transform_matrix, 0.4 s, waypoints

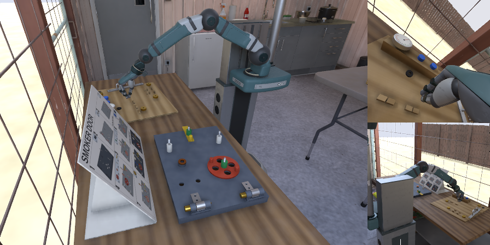R -66 -710 53, 0 1 -100, -19 -98 -1, 0, tips 15 41 124, 24 50 126, 6 50 125. Base. Camera 1078 -796 581, -80 29 -53, 33 94 1
matrix: 0.981 -0.193 0.000 -0.066 -0.193 -0.981 0.007 -0.710 -0.001 -0.006 -1.000 0.053; gripper: 0.000; thumb: 0.015 0.041 0.124; index: 0.024 0.050 0.126; middle: 0.006 0.050 0.125
base: 0.000 0.000 0.000

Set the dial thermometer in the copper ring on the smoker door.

matrix: 0.981 -0.192 0.001 -0.065 -0.192 -0.981 0.004 -0.710 0.001 -0.004 -1.000 0.021; thumb: 0.015 0.044 0.123; index: 0.023 0.049 0.124; middle: 0.006 0.048 0.124
